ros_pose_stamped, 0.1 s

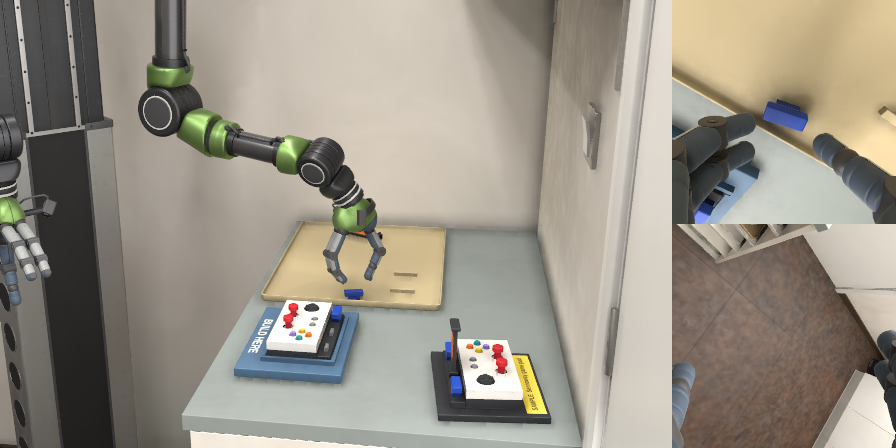R 310 -221 1003, 58 0 -82, 82 0 58, 126, tips 0 -75 146, 12 74 147, -12 74 147. L 398 395 889, 14 -12 -98, 34 94 -6, 41, tips 0 30 145, 12 -28 147, -12 -28 147. Base. Camera 1600 -653 1534, -73 61 -32, 64 77 0
right_pose: {position: {x: 0.3096, y: -0.2211, z: 1.0032}, orientation: {x: 0.675, y: 0.673, z: 0.213, w: 0.216}}
right_gripper: {position: 0.1261}
right_thumb: {thumb_x: 0.0000, thumb_y: -0.0749, thumb_z: 0.1456}
right_index: {index_x: 0.0115, index_y: 0.0737, index_z: 0.1467}
right_middle: {middle_x: -0.0115, middle_y: 0.0737, middle_z: 0.1467}
left_pose: {position: {x: 0.3979, y: 0.3951, z: 0.8891}, orientation: {x: 0.168, y: 0.982, z: -0.045, w: 0.079}}
left_gripper: {position: 0.0410}
left_thumb: {thumb_x: 0.0000, thumb_y: 0.0297, thumb_z: 0.1454}
left_index: {index_x: 0.0115, index_y: -0.0284, index_z: 0.1466}
left_middle: {middle_x: -0.0115, middle_y: -0.0283, middle_z: 0.1467}
base: {forward: 0.0000, left: 0.0000, turn_left: 0.000}

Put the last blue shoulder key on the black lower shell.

right_pose: {position: {x: 0.3096, y: -0.2212, z: 1.0032}, orientation: {x: 0.675, y: 0.673, z: 0.213, w: 0.216}}
right_index: {index_x: 0.0115, index_y: 0.0736, index_z: 0.1468}
right_middle: {middle_x: -0.0115, middle_y: 0.0736, middle_z: 0.1468}
left_pose: {position: {x: 0.3996, y: 0.3928, z: 0.8752}, orientation: {x: 0.168, y: 0.982, z: -0.046, w: 0.079}}
left_gripper: {position: 0.0416}
left_index: {index_x: 0.0115, index_y: -0.0280, index_z: 0.1465}
left_middle: {middle_x: -0.0115, middle_y: -0.0283, middle_z: 0.1466}
base: {forward: -0.0001, left: 0.0000, turn_left: 0.000}
